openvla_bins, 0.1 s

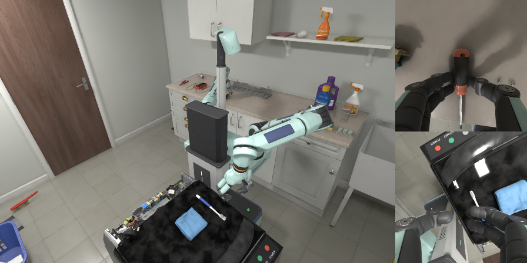R 160 282 988, -5 78 62, -96 14 -26, 31, tips 0 -28 159, 15 26 160, -15 25 160. L 294 -368 2303, 11 79 60, 86 23 -46, 32, tips 0 28 177, 15 -26 178, -15 -26 178. Camera 1869, -6 -84 -54

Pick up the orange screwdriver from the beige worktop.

128 128 128 128 128 128 50 128 128 128 128 128 128 128 128 128 129 129 129 128 128 128 54 128 128 128 128 128 128 128 128 128
